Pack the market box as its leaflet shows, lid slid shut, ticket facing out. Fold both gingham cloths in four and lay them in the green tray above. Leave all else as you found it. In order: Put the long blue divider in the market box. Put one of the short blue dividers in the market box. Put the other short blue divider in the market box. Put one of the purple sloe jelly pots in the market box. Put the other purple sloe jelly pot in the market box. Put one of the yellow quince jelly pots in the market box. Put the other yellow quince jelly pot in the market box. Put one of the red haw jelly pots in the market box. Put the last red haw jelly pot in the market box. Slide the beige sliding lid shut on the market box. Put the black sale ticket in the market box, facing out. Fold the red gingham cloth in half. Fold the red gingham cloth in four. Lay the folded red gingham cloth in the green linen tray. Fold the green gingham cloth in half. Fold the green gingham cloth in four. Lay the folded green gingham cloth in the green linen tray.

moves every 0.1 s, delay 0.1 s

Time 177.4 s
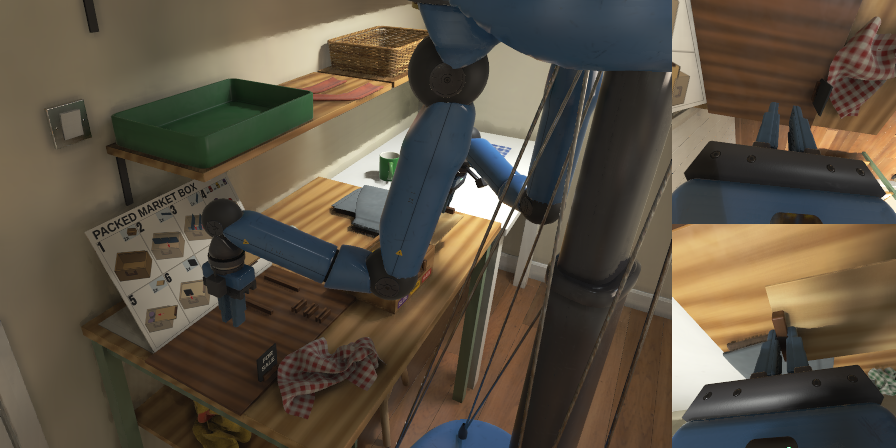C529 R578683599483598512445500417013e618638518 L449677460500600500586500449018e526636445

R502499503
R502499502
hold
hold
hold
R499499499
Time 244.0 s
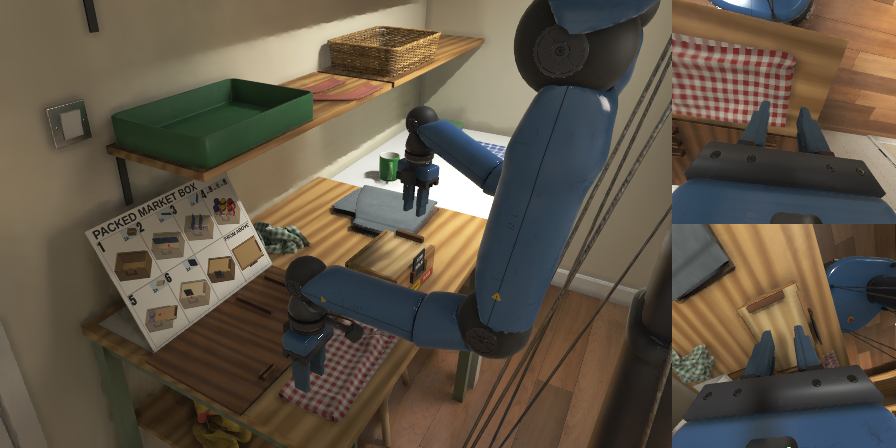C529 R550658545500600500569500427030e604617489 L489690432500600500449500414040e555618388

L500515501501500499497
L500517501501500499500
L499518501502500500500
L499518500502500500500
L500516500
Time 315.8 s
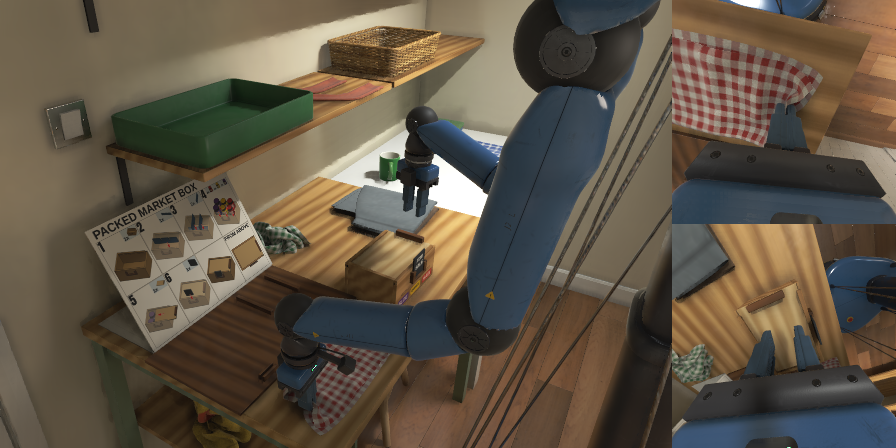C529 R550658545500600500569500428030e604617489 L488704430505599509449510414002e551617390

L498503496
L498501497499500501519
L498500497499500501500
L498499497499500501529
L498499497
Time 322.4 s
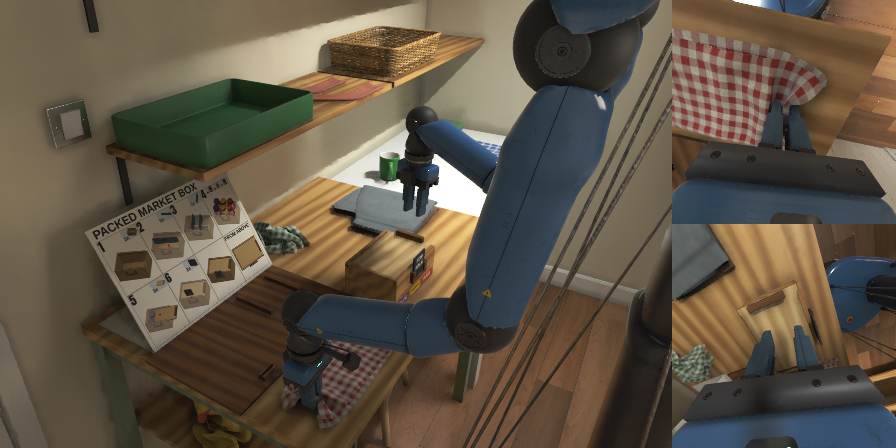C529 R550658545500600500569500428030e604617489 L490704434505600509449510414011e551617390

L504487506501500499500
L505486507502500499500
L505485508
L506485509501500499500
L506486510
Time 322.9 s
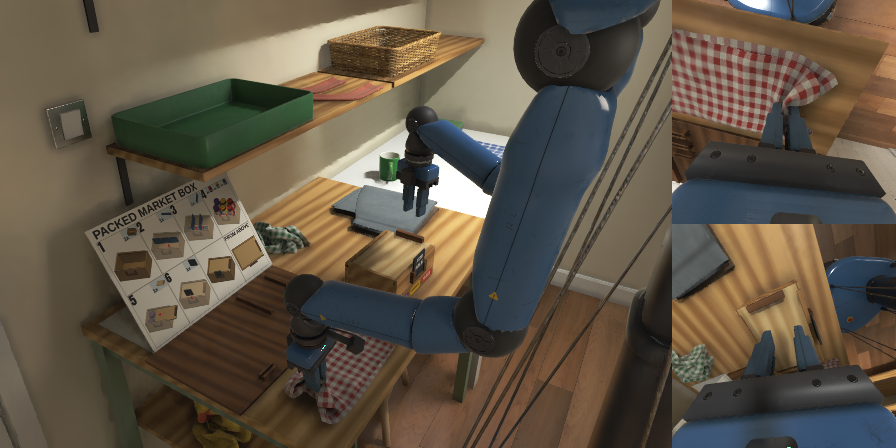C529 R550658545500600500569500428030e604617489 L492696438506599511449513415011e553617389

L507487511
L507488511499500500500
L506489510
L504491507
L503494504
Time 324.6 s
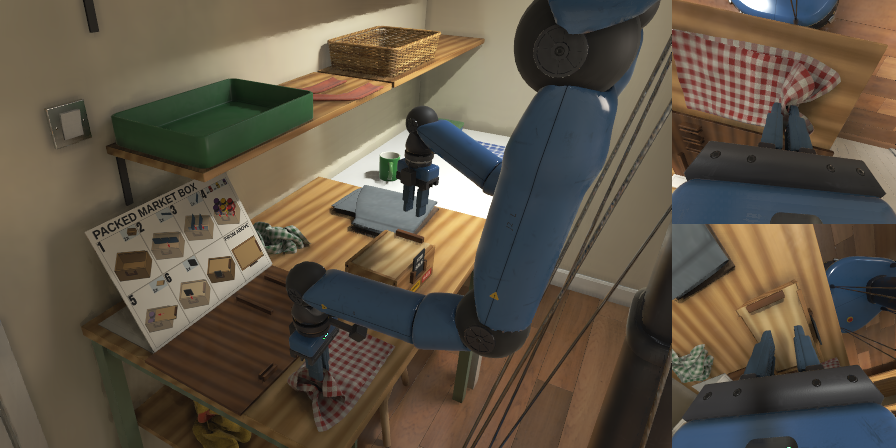C529 R550658545500600500569500428030e604617489 L493693439507599512450514415011e554618389

L494512490499500501500
L494513490
L495512491498500501500
L495511493498500501500
L496511494498500501507
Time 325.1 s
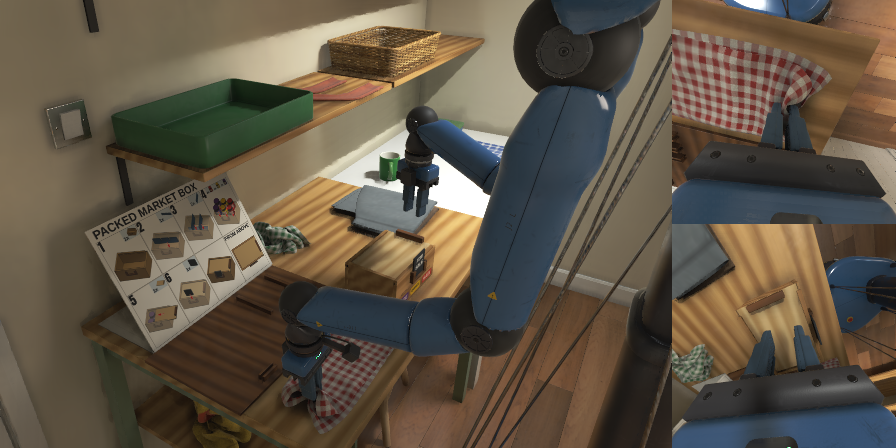C529 R550658545500600500569500428030e604617489 L490700434506599510449511415011e552617389

L497509494498500502500
L498507495498500502514
L499505496498500501511
L498502497498500501511
L498500496498500501500
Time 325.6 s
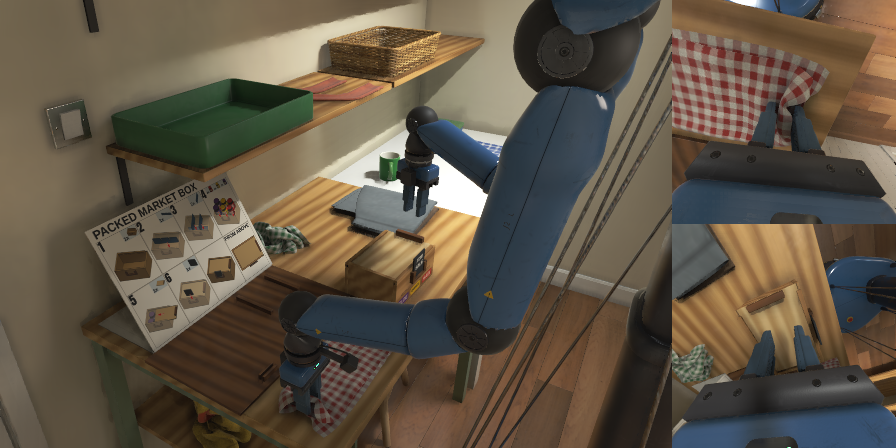C529 R550658545500600500569500428030e604617489 L488704431503600506449507414025e551617390

L498499496499500501518
L497499495
L496499494499500500518
L496499494
L497498494
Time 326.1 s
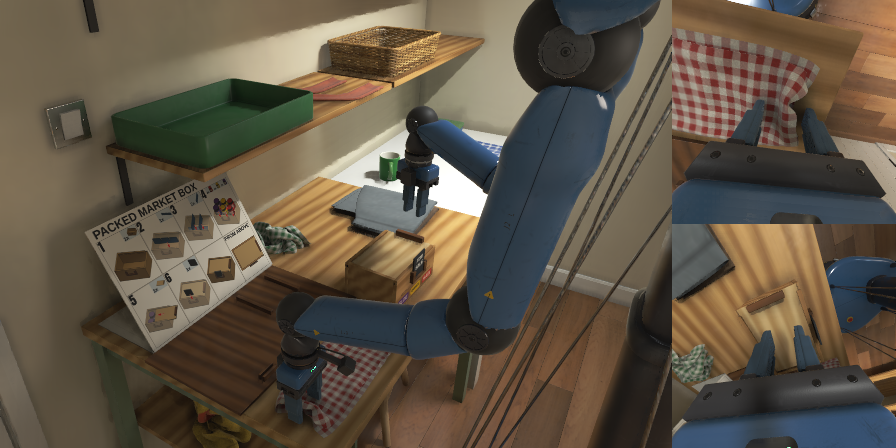C529 R550658545500600500569500428030e604617489 L486704428502600504449505414054e551617390

L497498495499500501500
L497498496499500501495
L499496498
L500493499499500501490
L501492501498500501500
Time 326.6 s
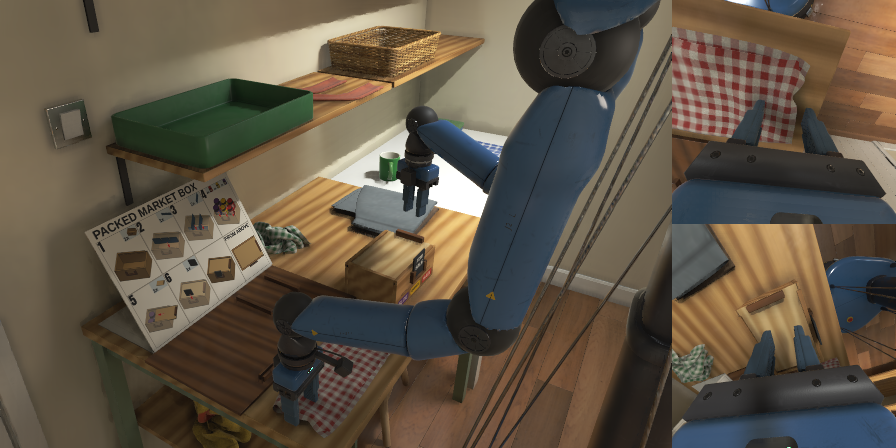C529 R550658545500600500569500428030e604617489 L485702426501600503449503414046e551617389

L503492503498500501489
L503492504
L502494504499500500495
L502496504
L502498504
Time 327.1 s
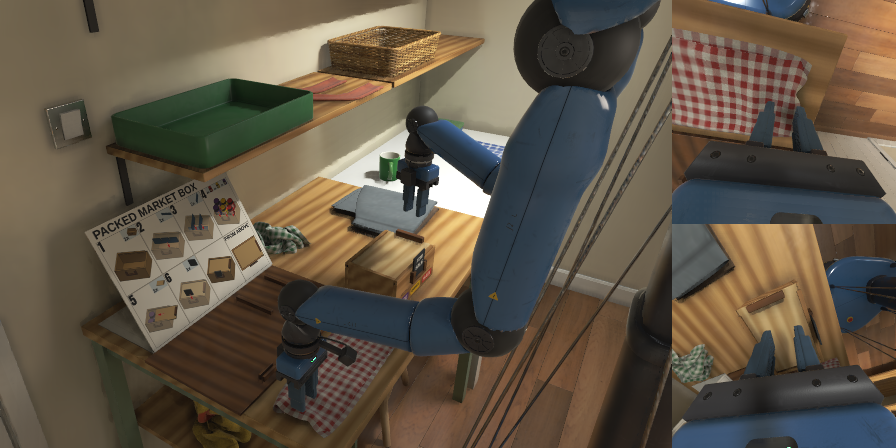C529 R550658545500600500569500428030e604617489 L486698428500600500449500414028e553617389

L502499503
L502500502
L501500501
hold
hold
L499502500
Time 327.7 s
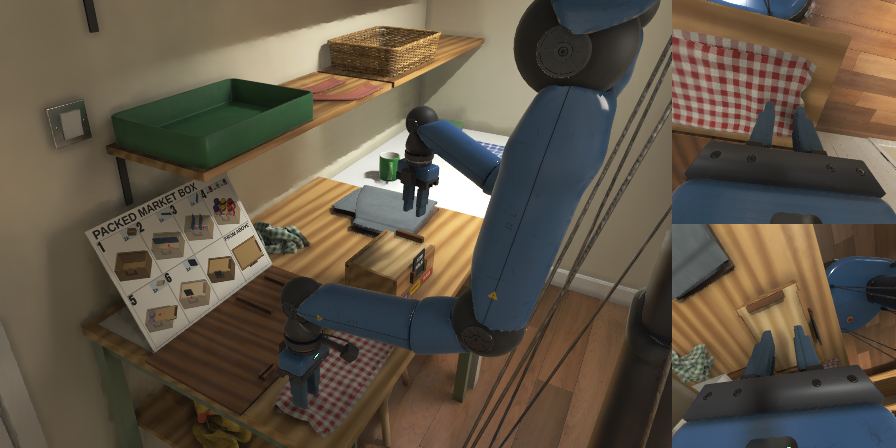C529 R550658545500600500569500428030e604617489 L487698429500600500449500414028e553617389

L499504499
L499507498
L499510497
L499511497
L499510498
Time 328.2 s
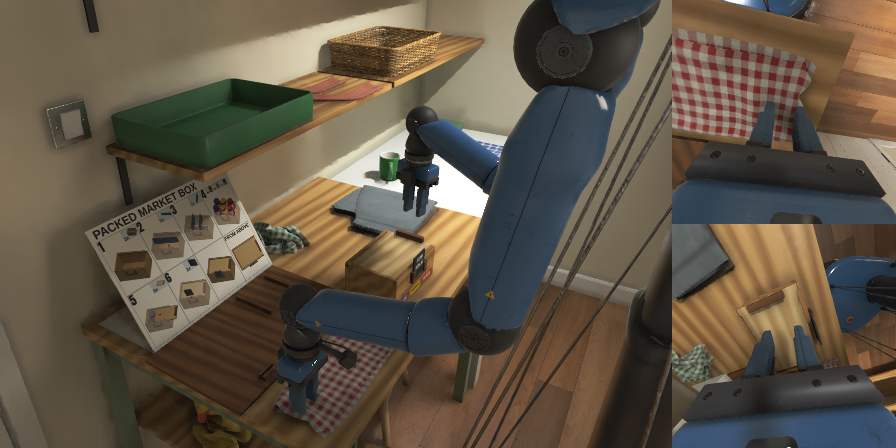C529 R550658545500600500569500428030e604617489 L486702428500600500449500414028e552617390

L499508499
L499506499500500501503
L500506499500500501503
L501505500500500500493
L500503500500500500490
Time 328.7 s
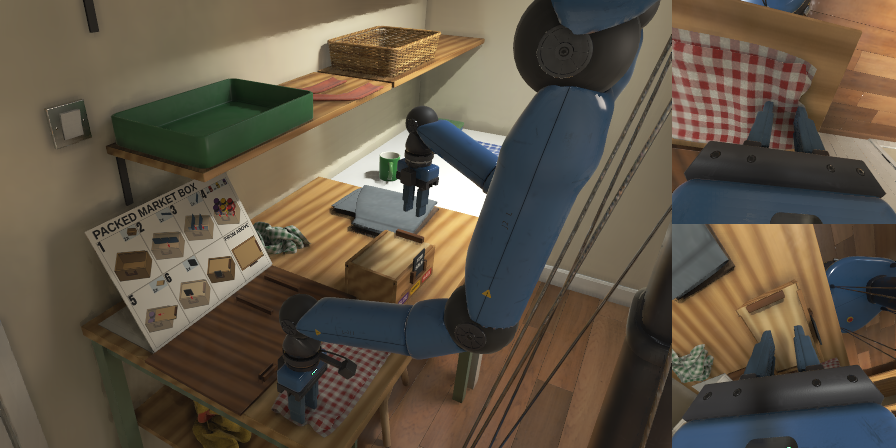C529 R550658545500600500569500428030e604617489 L486706427500600500449500414031e550617390

L500503500500500500490
L500502500500500500490
hold
L500502500500500500497
L501502500
L501502500500500500496
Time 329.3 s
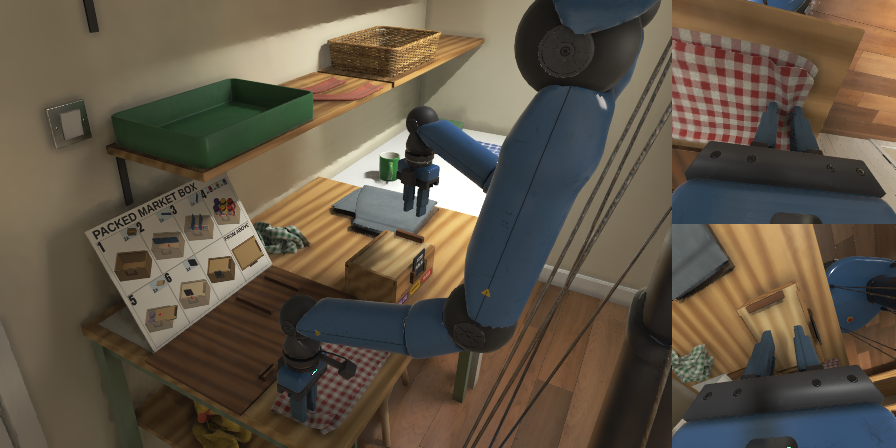C529 R550658545500600500569500428030e604617489 L486706428500600500449500414021e550617391

hold
L501502500500500500497
hold
L501502501500500500497
L502502501
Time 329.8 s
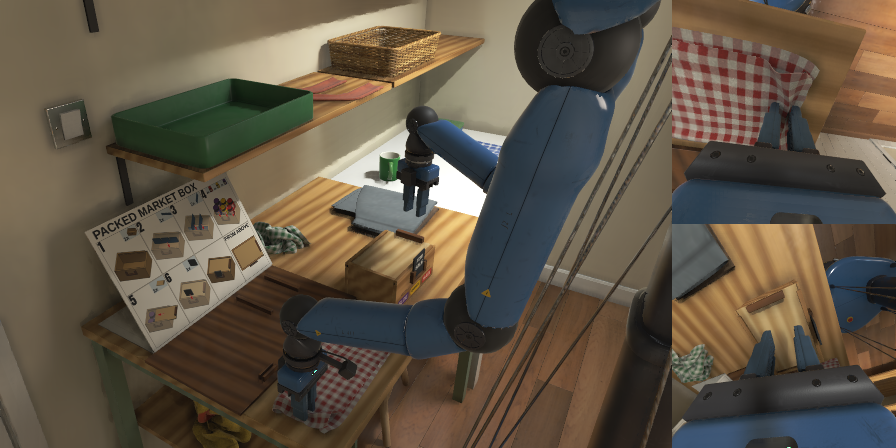C529 R550658545500600500569500428030e604617489 L486706428500600501449500414016e550617391

L502502501499500499496
L502502501
L502503501500500500497
L502503501
L502503500500500500497
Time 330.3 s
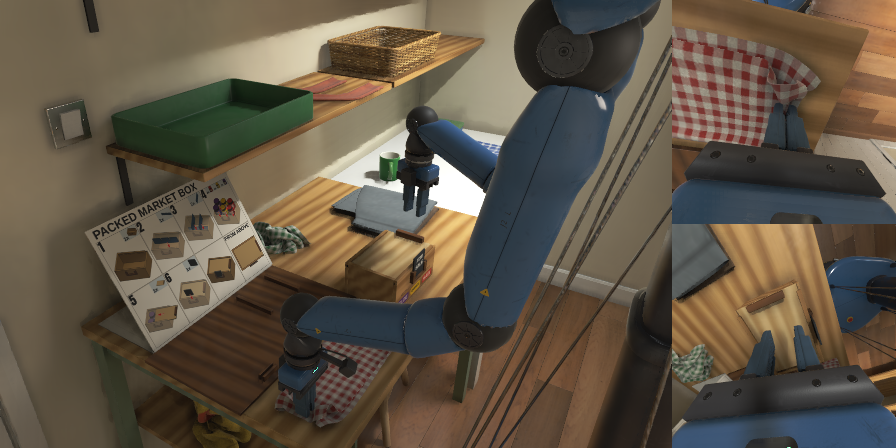C529 R550658545500600500569500428030e604617489 L486706429500600500449500414006e550617391

L502503500
L502503501
hold
L502503501
L503503501
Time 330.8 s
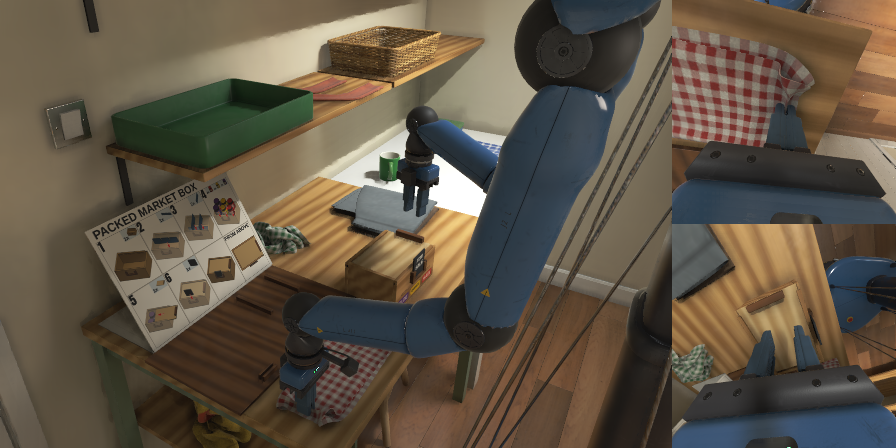C529 R550658545500600500569500428030e604617489 L487706429499600500449500414003e550617391

L503503501
L502503501500500499500
hold
hold
hold
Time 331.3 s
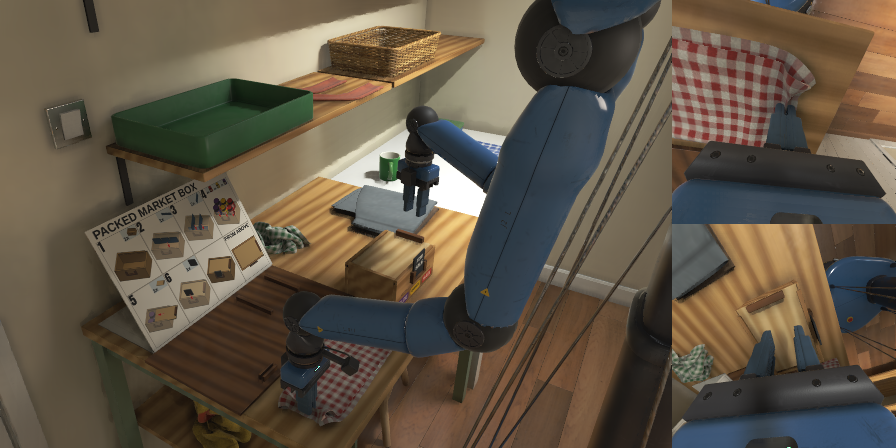C529 R550658545500600500569500428030e604617489 L487706430500600500449500414003e550617391

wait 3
L502501501
L502500501
L502497501501500499500
L502494502502500499500
L502492503502500499500
L502490504502500498500
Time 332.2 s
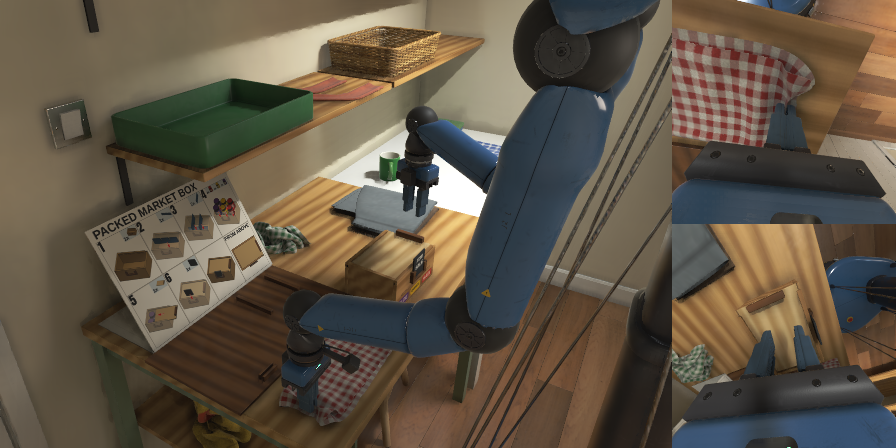C529 R550658545500600500569500428030e604617489 L488705431501600502449502414003e551617390

L503488505502500498500
L504487506502500499500
L504488506502500499500
L504489505502500498500
L503491504502500499500
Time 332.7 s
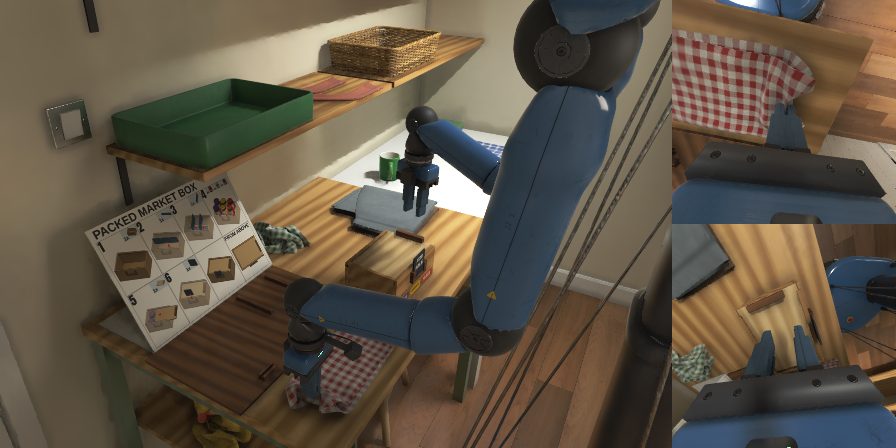C529 R550658545500600500569500428030e604617489 L490699434503600506449506414003e553617389

L501494503
hold
L500499501500500499500
L500500500
hold
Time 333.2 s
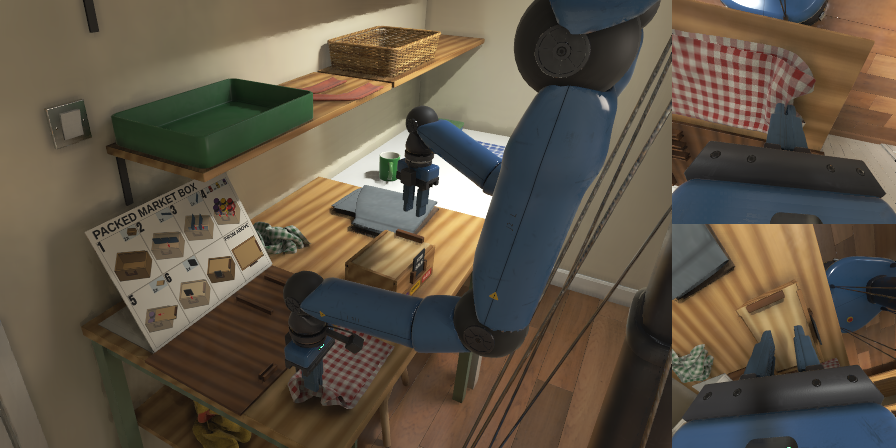C529 R550658545500600500569500428030e604617489 L491696435504600507449509414003e553617389

hold
hold
L502497502
L503494505501500500500
L505490508
L507487511
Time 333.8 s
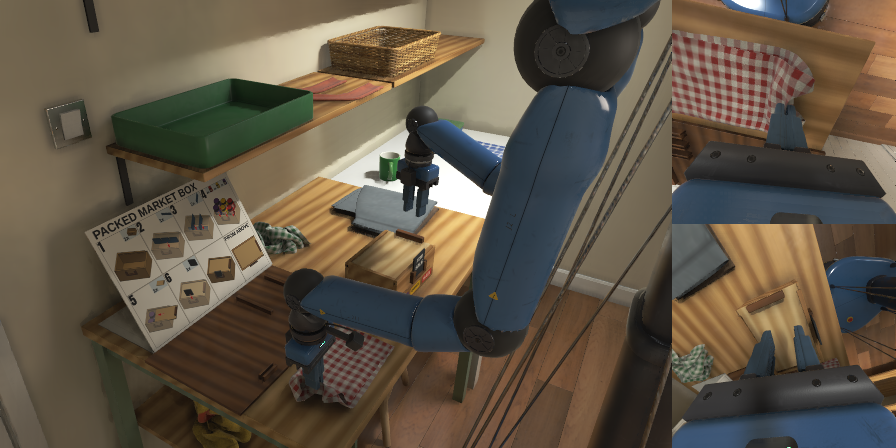C529 R550658545500600500569500428030e604617489 L491695436505600508449509414003e554617389

L508485513
L509485514
L510486516
L510487517499500500500
L510488517497500501500
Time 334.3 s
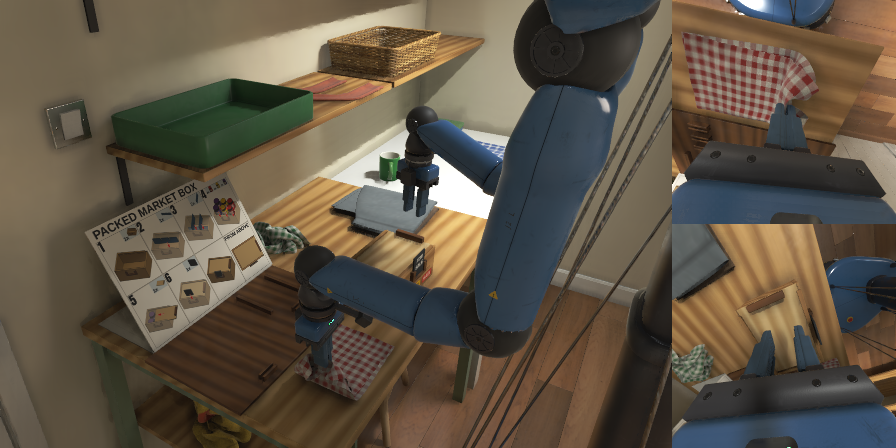C529 R550658545500600500569500428030e604617489 L496687444504600508449509414003e555618389

L510490517497500502500
L510493517496500503500
L509497515495500503500
L509501514495500502500
L509504514496500502500
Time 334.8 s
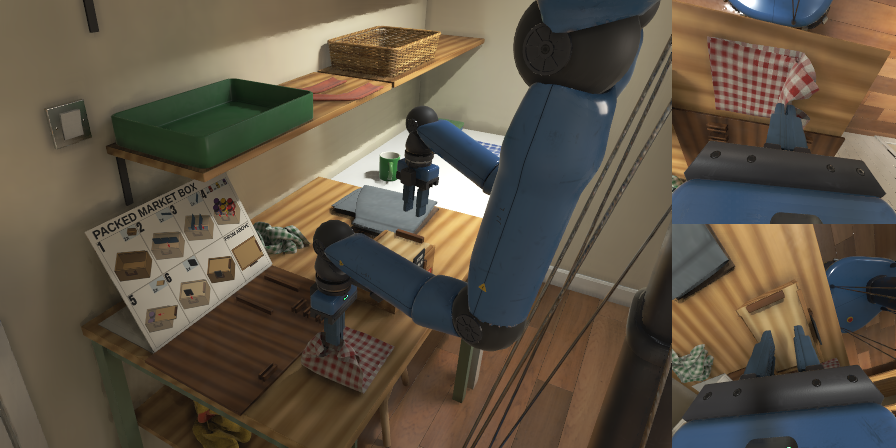C529 R550658545500600500569500428030e604617489 L501682453500600500449500414003e553617392

L508506515496500503500
L509508514495500503500
L509510514494500504500
L509512514494500504500
L509512514495500503500
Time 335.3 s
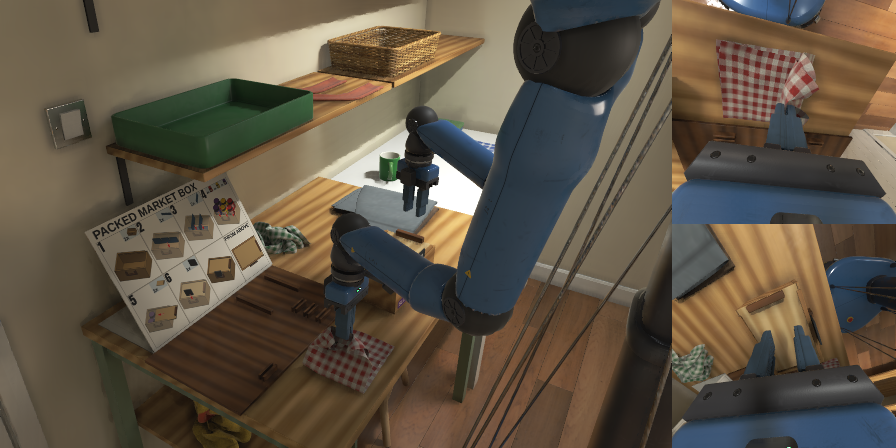C529 R550658545500600500569500428030e604617489 L506687461494599490449489415003e551616399

L508512514495500503500
L507512513495500503500
L507513512496500502500
L507513511496500502500
L507512510496500503500
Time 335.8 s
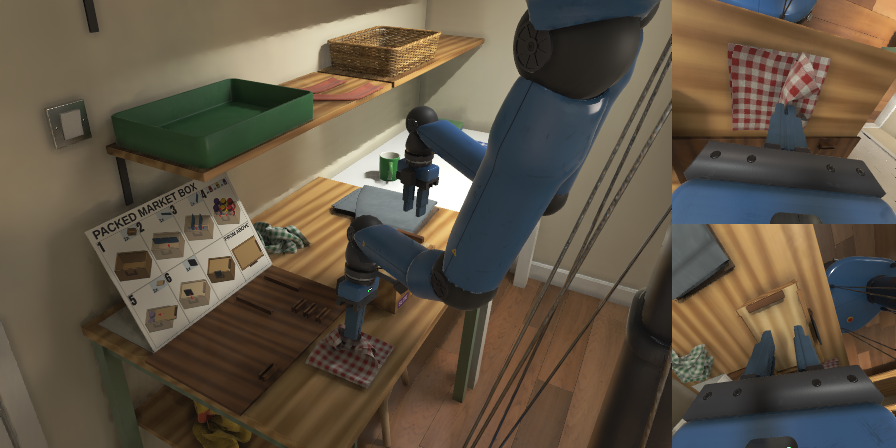C529 R550658545500600500569500428030e604617489 L510694468489597480450477416003e548613410

L506511508497500503500
L505510507498500501500
L503508506498500501500
L503506505
L502504503
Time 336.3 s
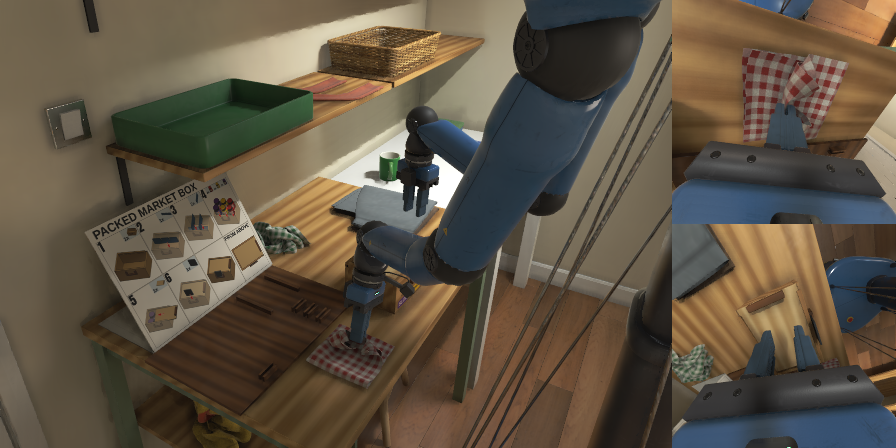C529 R550658545500600500569500428030e604617489 L513700473485595474451470418003e547610420

L501502502500500500500
hold
hold
hold
L500500500500500500514
L500500500502500499500
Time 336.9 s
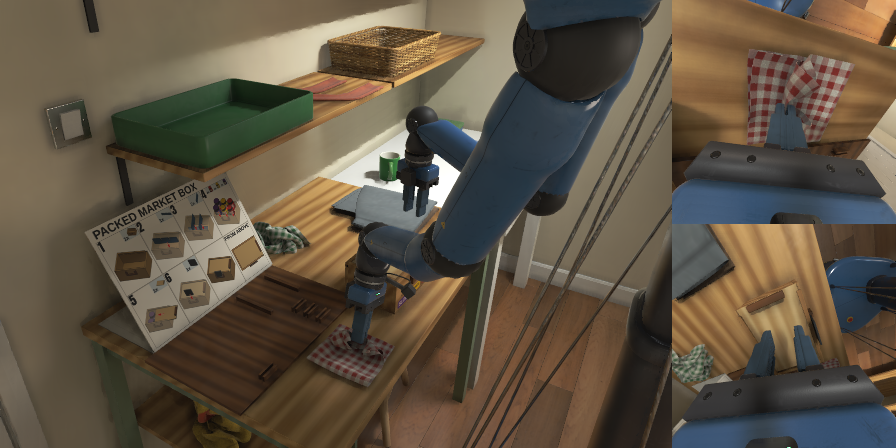C529 R550658545500600500569500428030e604617489 L513701474485595474451470418003e547609422

L501499501504500498500
L501499500505500497529
L501499501506500496500
L500499500507500495534
L500498500508500495500
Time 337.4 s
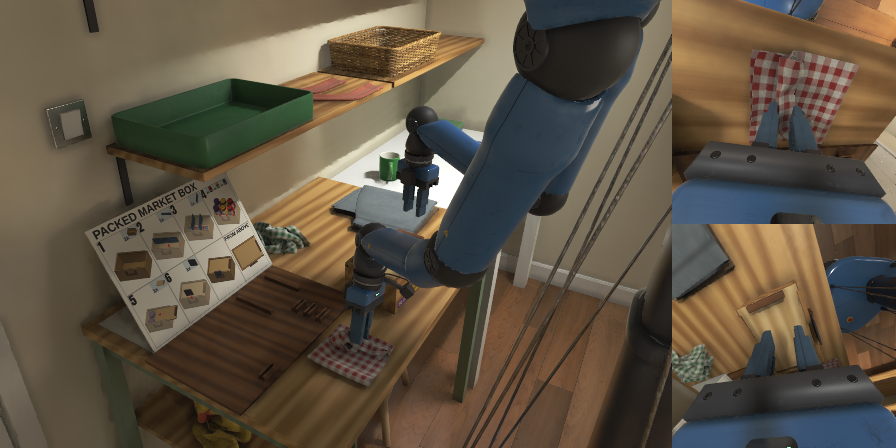C529 R550658545500600500569500428030e604617489 L514701474489598481450478416027e547611418

L500499499509500495520
L500499500509500495500
L500499500508500495508
L500499499508500495500
L500500499508500495508
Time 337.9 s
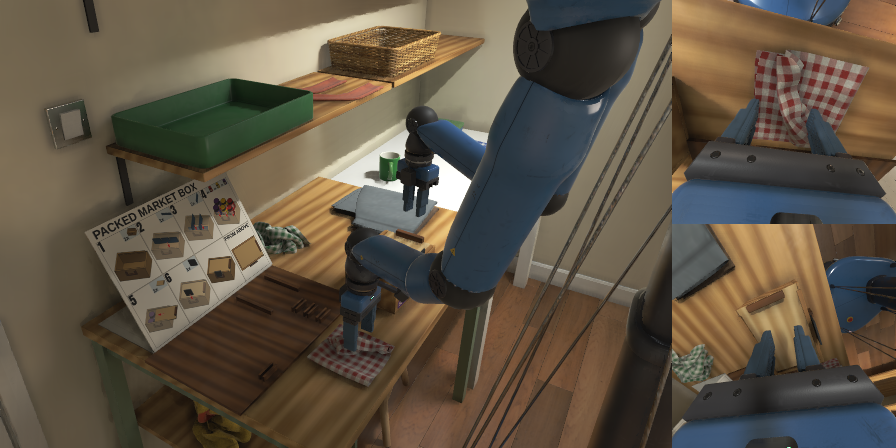C529 R550658545500600500569500428030e604617489 L514700474499600497449497414068e548614409

L500501499508500495500
L499501500507500496504
L500501499506500496500
L499500499506500497500
L499500499505500498500
